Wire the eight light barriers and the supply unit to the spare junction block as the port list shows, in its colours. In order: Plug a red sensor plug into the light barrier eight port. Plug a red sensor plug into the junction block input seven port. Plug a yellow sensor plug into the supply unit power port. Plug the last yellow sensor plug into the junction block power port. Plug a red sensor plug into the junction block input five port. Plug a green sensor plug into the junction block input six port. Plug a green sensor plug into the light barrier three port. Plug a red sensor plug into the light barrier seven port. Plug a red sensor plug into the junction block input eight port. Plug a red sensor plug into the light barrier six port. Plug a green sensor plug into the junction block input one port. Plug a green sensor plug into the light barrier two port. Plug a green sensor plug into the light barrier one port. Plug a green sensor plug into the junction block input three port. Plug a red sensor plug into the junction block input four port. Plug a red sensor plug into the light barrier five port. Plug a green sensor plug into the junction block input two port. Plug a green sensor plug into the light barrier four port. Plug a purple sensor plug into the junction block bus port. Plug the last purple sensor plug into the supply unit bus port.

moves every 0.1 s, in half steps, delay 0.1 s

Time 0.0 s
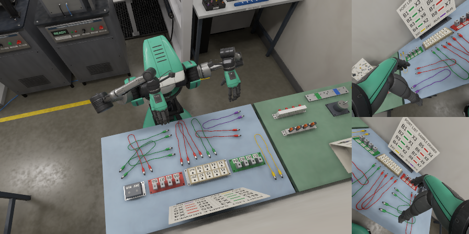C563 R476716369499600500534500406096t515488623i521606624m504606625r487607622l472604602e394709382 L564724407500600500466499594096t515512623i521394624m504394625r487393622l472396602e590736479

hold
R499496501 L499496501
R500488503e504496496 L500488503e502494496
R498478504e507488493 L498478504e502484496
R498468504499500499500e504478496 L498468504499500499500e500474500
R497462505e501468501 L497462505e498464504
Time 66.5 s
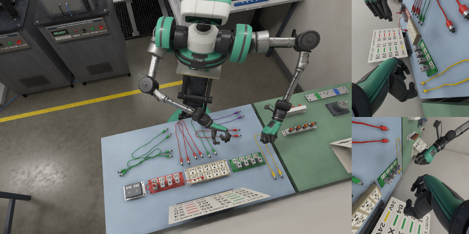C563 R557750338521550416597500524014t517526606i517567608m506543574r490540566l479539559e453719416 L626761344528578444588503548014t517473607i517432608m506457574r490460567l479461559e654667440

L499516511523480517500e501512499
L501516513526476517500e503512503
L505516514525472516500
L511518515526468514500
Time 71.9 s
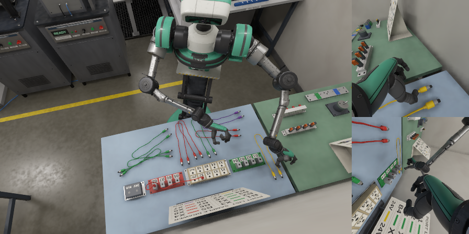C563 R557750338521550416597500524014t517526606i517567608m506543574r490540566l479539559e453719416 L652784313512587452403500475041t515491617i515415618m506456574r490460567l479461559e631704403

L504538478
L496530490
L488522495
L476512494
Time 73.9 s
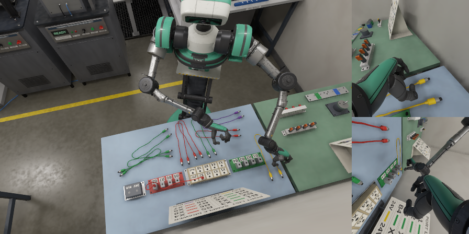C563 R557750338521550416597500524014t517526606i517567608m506543574r490540566l479539559e453719416 L645782316512587452403500475021t517478606i517428608m506457575r490460566l479461560e635701405

hold
Lt500499500i500501499
Lt501493498i502509497m500500498r500500498l500500498
Lt500499500i500501500m500500499r500500499l500500499
Lr500500501
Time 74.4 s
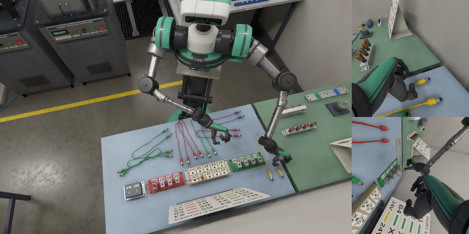C563 R557750338521550416597500524014t517526606i517567608m506543574r490540566l479539559e453719416 L645782316512587452403500475013t517473606i518434606m506456574r490460565l479461559e635701405

Lt500503501m500500501r500500501l500500501
hold
Li500499500
hold
L503502497
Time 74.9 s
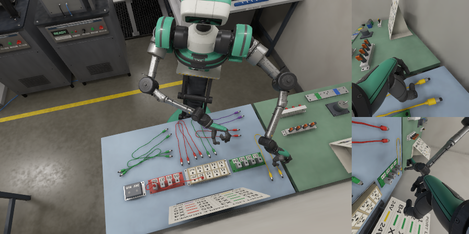C563 R557750338521550416597500524014t517526606i517567608m506543574r490540566l479539559e453719416 L645782316512587452403500475017t517476606i517431608m506457574r490460566l478461560e635701405

L505508490
L508520479
L512532468500498500500
L513536464
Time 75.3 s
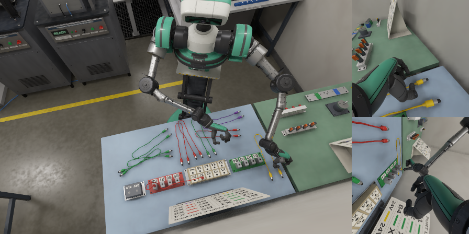C563 R557750338521550416597500524014t517526606i517567608m506543574r490540566l479539559e453719416 L647786312512587452403500475018t517476606i517430608m506457574r490460566l478461560e630704402

L510538467
L508534476
L505532490
L501524499
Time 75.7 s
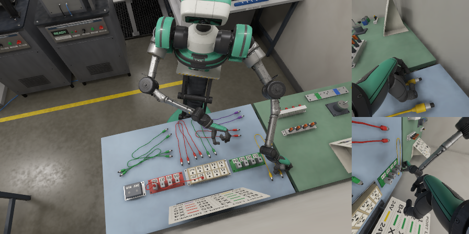C563 R557750337521550416597500524014t517526606i517567608m506543574r490540566l479539559e453719416 L649793307513587452403500474018t517476606i517430608m506457574r490460566l478461560e621710397

L499518501
L500510500
L500510500
Lt499495501i500504501
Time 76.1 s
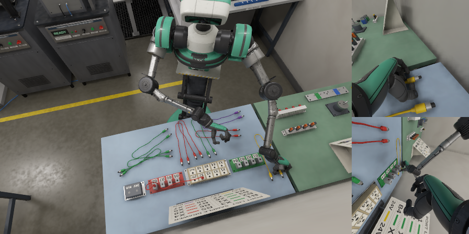C563 R557750338521550416597500524014t517526606i517567608m506543574r490540566l479539559e453719416 L649794307513586451403500474017t518476606i517431607m506457574r490460566l478461560e619711397

hold
Li500504501
Lt499497500i500505500
hold
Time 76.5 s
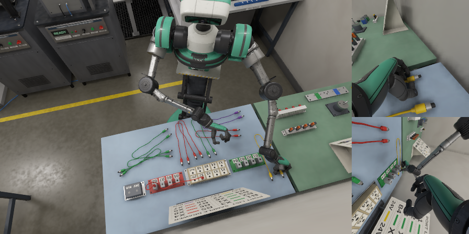C563 R557750338521550416597500524014t517526606i517567608m506543574r490540566l479539559e453719416 L649794307513586451403500474011t518472606i518435608m506457574r490460566l478461560e619711397

Lt499498500i500505500
Lt499497501i500504501
Li500504501
Lt499497501i501504501
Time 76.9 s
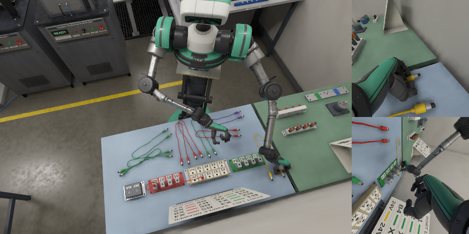C563 R557750338521550416597500524014t517526606i517567608m506543574r490540566l479539559e453719416 L649794307513586451403500474006t519469606i518440608m506457574r490460566l478461560e619711397

Lt499496500i501505500
Lt499498499i500502499
Lt499493496i500506496m500500497r500500497l501499498
Lt500489494i502510494
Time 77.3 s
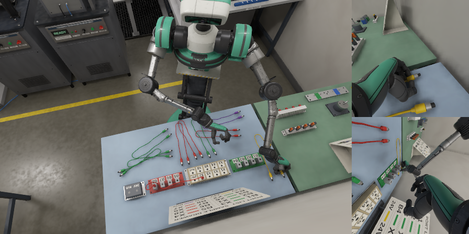C563 R557750338521550416597500524014t517526606i517567608m506543574r490540566l479539559e453719416 L649795307513586451403500474004t519468606i518442607m507456574r490460566l479461559e619711397

Lt500489494m500500497r500500497l501500497
Lt500488495i502512495m500500497r500500497l500500498
Lm500500497r500500497l500500498
Lm500500497r500500497l500500498
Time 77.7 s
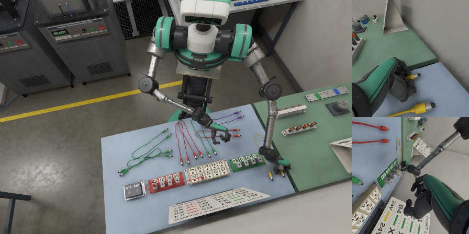C563 R557750338521550416597500524014t517526606i517567608m506543574r490540566l479539559e453719416 L649795307513586451403500474002t518466605i519442607m507456569r490460562l479460556e619711397

hold
Lm500500497r500500497l501499498
hold
Li502512494m500500497r500499498l500499498
hold
L500506500501500501500t501489495m500499498r499499498l500499498
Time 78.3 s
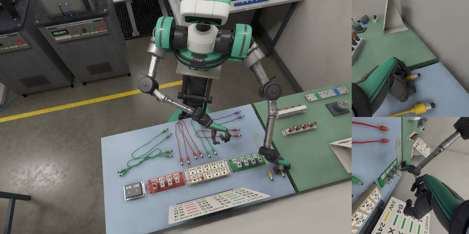C563 R557750338521550416597500524014t517526606i517567608m506543574r490540566l479539559e453719416 L649795307513586451403500474002t518466605i518442607m507456564r491459558l479459553e619711397

L500502500
L500494500
L500482500r500498499l500500499
L500466500t501491496i502511494m500500499
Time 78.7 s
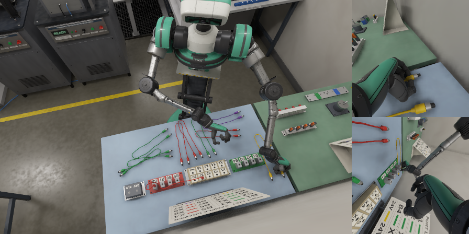C563 R557751337521550416597500524014t517526606i517567608m506543574r490540566l479539559e453719416 L649793307513587452403500474002t518466606i518442608m507455563r490459556l478458551e621710397

L500452500t501495498i502507496e529468506
L499452501t500496499i501506497
L500460500t500496498
L500476500
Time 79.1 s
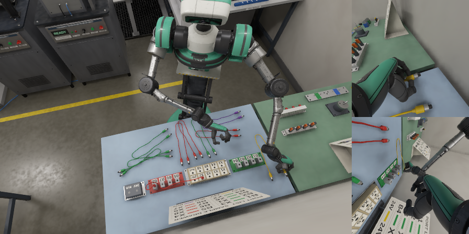C563 R557750338521550416597500524014t517526606i517567608m506543574r490540566l479539559e453719416 L649784307513587452403500474003t518467606i518442608m507455562r490457556l478459551e626705399

Lt501496498
hold
hold
hold
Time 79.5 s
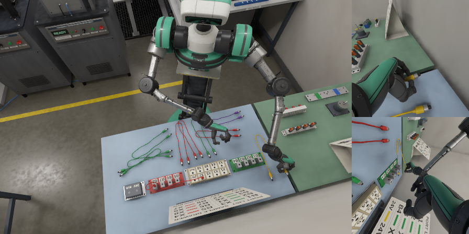C563 R557750337521550416597500524014t517526606i517567608m506543574r490540566l479539559e453719416 L649783307513587452403500474003t519467606i518442608m507455562r490457556l478459551e627704399

hold
L498492504503508500500
L497484508506516500500
L496468517511530501500
L490458525518544502500
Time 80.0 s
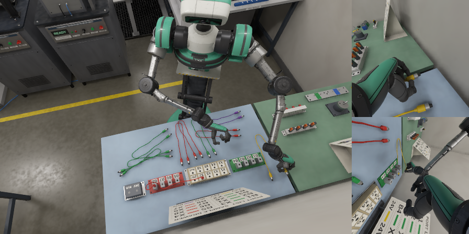C563 R557750337521550416597500524014t517526606i517567608m506543574r490540566l479539559e453719416 L648781308509588454402500482003t519467606i518442608m507455562r490457556l478459551e632701402

L488446532524554500500t500495497
L484440536526562499500t501493497i502508496
L484438539526564496500t501492496i502509495
L484438539526566493500t501491496i502510494
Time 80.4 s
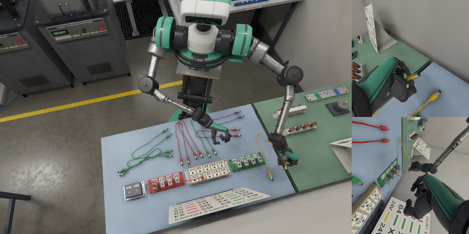C563 R557750338521550416597500524014t517526606i517567608m506543574r490540566l479539559e453719416 L645770316494595469402501521003t519467606i519442608m507455562r490457556l478459551e644692414

L482440537526566490500t501489495i502511493
L481440539523566487500t501488494i502512492
L479440540521564484500
L482440540521564481500t502487494i500514492
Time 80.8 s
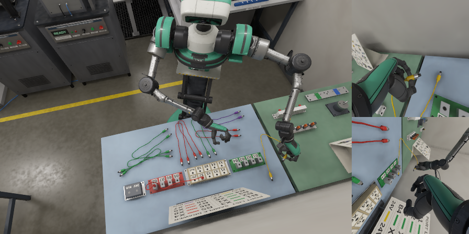C563 R557750337521550416597500524014t517526606i517567608m506543574r490540566l479539559e453719416 L641758325492599489423501563002t518466606i522443607m507455562r490457556l478459551e651685425

L482440540520566480500
L479442540515566478500
L479442540511564477500
L481442541510564475500
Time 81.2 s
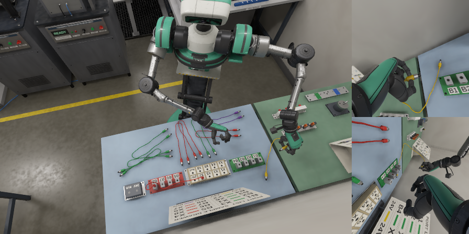C563 R557750338521550416597500524014t517526606i517567608m506543574r490540566l479539559e453719416 L637746333506600502460501591002t518466606i519443608m507455562r490457556l478459551e654680435

L481440541507564475500
L479440540504564475500e510490553
L479440540501564475500
L479442540499566474500
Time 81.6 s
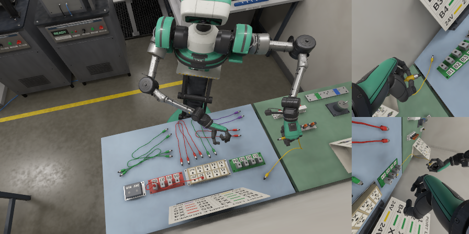C563 R557750338521550416597500524014t517526606i517567608m506543574r490540566l479539559e453719416 L634734342525597498505501600002t518466606i519443608m507455562r490457556l478459551e656677446

L481442541494566476500
L481440541491564475500
L482434540488560478500
L481430539487556479500
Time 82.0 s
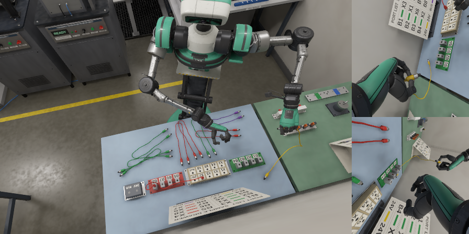C563 R557750338521550416597500524014t517526606i517567608m506543574r490540566l479539559e453719416 L630722350537590479549500587002t518466606i519443608m507455562r490457556l478459551e656674460

L482418540487546482500e491502559
L482406540488536487500
L484392539491524490500
L484384536492516491500
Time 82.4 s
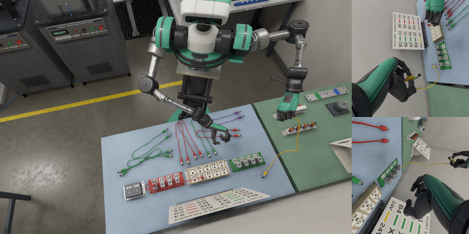C563 R557750338521550416597500524014t517526606i517567608m506543574r490540566l479539559e453719416 L626704357538583458573500568002t518466606i519443608m507455562r490457556l478459551e654674471

L484380530491512492500
L487376525491512492500e505510482
L492374518491512492500e509508462
L495374512489512494500e510500451
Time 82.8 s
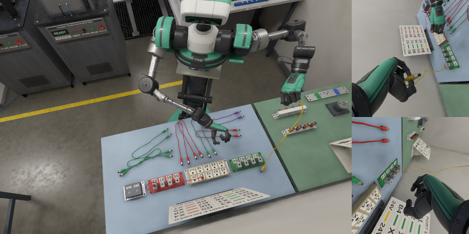C563 R557750338521550416597500524014t517526606i517567608m506543574r490540566l479539559e453719416 L623679363539577449580500560002t519466606i519443608m507455562r490457556l478459551e654676468

L497384508489510494500e509496441
L497398505490508495500
L497424503495506497500
L499452501497504497500t503489495i502511493
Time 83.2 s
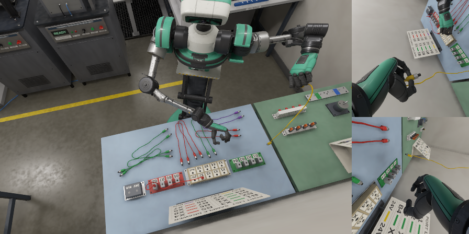C563 R557750338521550416597500524014t517526606i517567608m506543574r490540566l479539559e453719416 L622656365538571440584500554002t519466606i519443608m507455562r490457556l478459551e656675457

L500478500t503488495i502512493
L500492500t502492497i499510495
Lt501495498i495507496
hold
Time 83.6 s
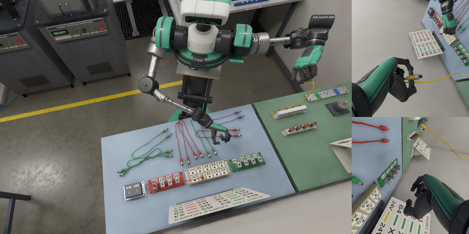C563 R557750338521550416597500524014t517526606i517567608m506543574r490540566l479539559e453719416 L622652365538570440585500553003t519467607i521443608m507455562r490457556l478459551e656674454

Li501506496
Lt500494497
hold
hold
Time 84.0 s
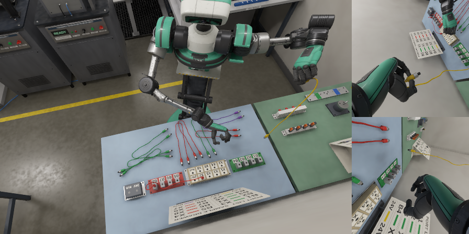C563 R557750338521550416597500524014t517526606i517567608m506543574r490540566l479539559e453719416 L622652365538570440585500553003t520467607i518442608m507455562r490457556l478459551e656674454

hold
hold
hold
hold
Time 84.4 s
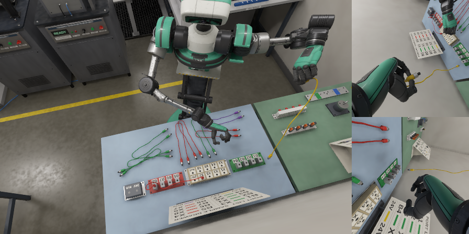C563 R557750338521550416597500524014t517526606i517567608m506543574r490540566l479539559e453719416 L622652365538570440585500553003t520467606i518442608m507455562r490457556l478459551e656674454

hold
hold
hold
hold
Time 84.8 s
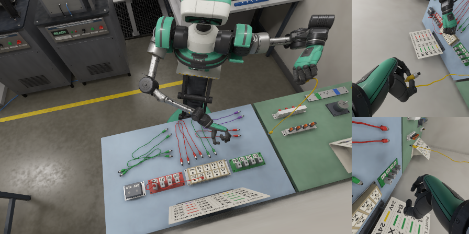C563 R557750338521550416597500524014t517526606i517567608m506543574r490540566l479539559e453719416 L622652365538570440585500553003t520467606i518442608m507455562r490457556l478459551e656674454

hold
hold
hold
hold
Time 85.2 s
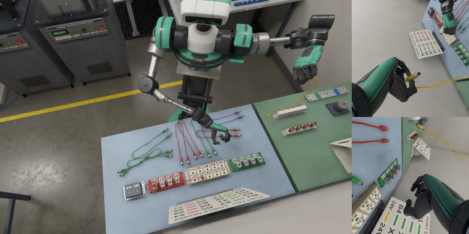C563 R557750338521550416597500524014t517526606i517567608m506543574r490540566l479539559e453719416 L622652365538570440585500553003t520467606i518442608m507455562r490457556l478459551e656674454

hold
hold
hold
hold
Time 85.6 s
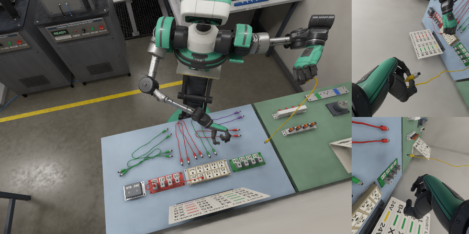C563 R557750338521550416597500524014t517526606i517567608m506543574r490540566l479539559e453719416 L622652365538570440585500553003t520467606i518442608m507455562r490457556l478459551e656674454

hold
hold
hold
hold
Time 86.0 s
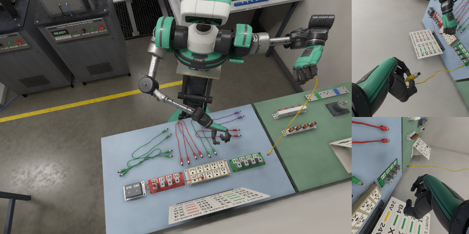C563 R557750338521550416597500524014t517526606i517567608m506543574r490540566l479539559e453719416 L622652365538570440585500553003t520467606i518442608m507455562r490457556l478459551e656674454

hold
hold
hold
hold
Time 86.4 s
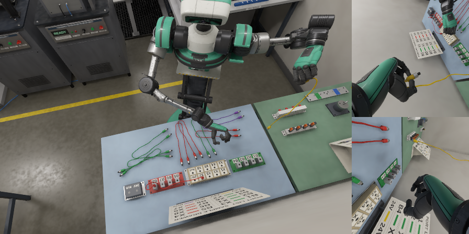C563 R557750338521550416597500524014t517526606i517567608m506543574r490540566l479539559e453719416 L622652365538570440585500553003t520467606i518442608m507455562r490457556l478459551e656674454

hold
hold
hold
hold
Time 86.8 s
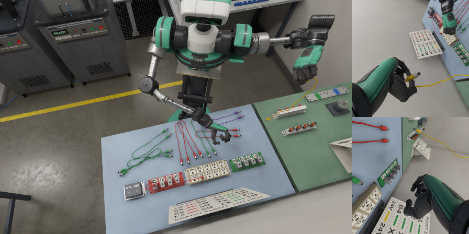C563 R557750338521550416597500524014t517526606i517567608m506543574r490540566l479539559e453719416 L622652365538570440585500553003t520467606i518442608m507455562r490457556l478459551e656674454

hold
hold
hold
Lt499494498i501507497
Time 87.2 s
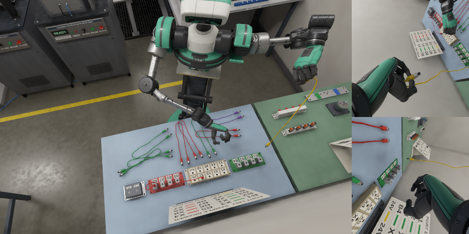C563 R557750338521550416597500524014t517526606i517567608m506543574r490540566l479539559e453719416 L622652365538570440585500553003t520467606i518442608m507455562r490457556l478459551e656674454

hold
hold
hold
hold
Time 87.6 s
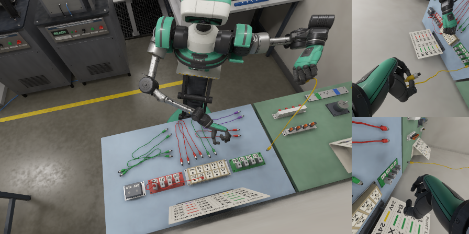C563 R557750338521550416597500524014t517526606i517567608m506543574r490540566l479539559e453719416 L622652365538570440585500553004t519467607i518442608m507455562r490457556l478459551e656674454

hold
hold
hold
hold
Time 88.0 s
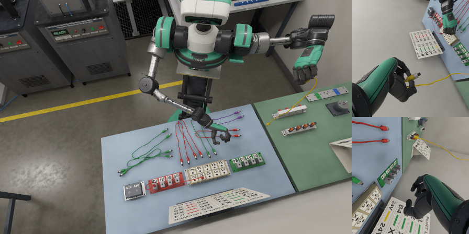C563 R557750338521550416597500524014t517526606i517567608m506543574r490540566l479539559e453719416 L622652365538570440585500553004t519467607i518442608m507455562r490457556l478459551e656674454

hold
hold
hold
hold
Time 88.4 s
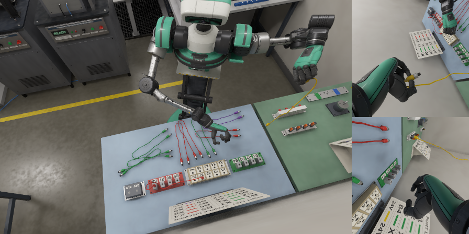C563 R557750338521550416597500524014t517526606i517567608m506543574r490540566l479539559e453719416 L622652365538570440585500553004t519467607i518442608m507455562r490457556l478459551e656674454

hold
hold
hold
hold
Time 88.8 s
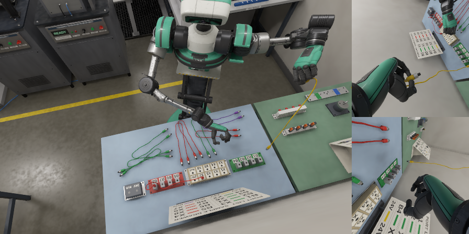C563 R557750338521550416597500524014t517526606i517567608m506543574r490540566l479539559e453719416 L622652365538570440585500553004t519467607i518442608m507455562r490457556l478459551e656674454

hold
hold
hold
hold
